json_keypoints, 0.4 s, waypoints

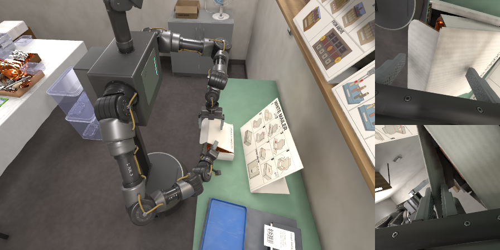R 449 -92 111, 28 95 -13, -44 0 -90, 14. L 420 20 122, 2 -21 -98, 100 -1 2, 110. Base. Camera 399 -720 978, -10 65 -75, 99 12 -2
{"right": {"points": [415.2, -205.5, 127.1, 456.5, -91.6, 126.5, 441.4, -91.4, 95.6]}, "left": {"points": [417.8, 45.3, 239.2, 485.3, 19.2, 123.5, 355.4, 20.3, 120.4]}, "base": [0.0, 0.0, 0.000]}

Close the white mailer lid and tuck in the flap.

{"right": {"points": [425.6, -260.2, 139.4, 462.1, -143.7, 138.6, 444.5, -147.3, 97.0]}, "left": {"points": [421.3, 45.9, 235.5, 488.2, 19.9, 119.4, 358.3, 20.7, 117.0]}}
